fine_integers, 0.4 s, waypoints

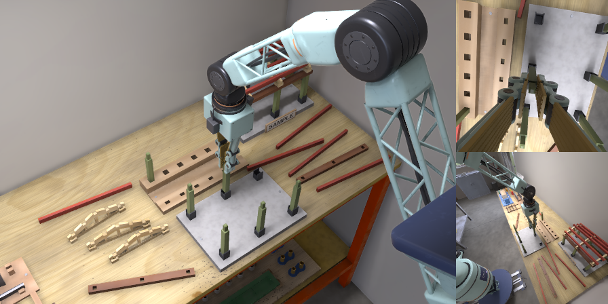R 751 91 162, 0 0 -100, -100 -1 0, 14. Base. Camera -61 730 1379, 52 -41 -75, -60 -80 3
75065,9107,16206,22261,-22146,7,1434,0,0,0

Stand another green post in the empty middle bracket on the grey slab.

75046,9087,14538,22256,-22144,79,0,-28,0,1
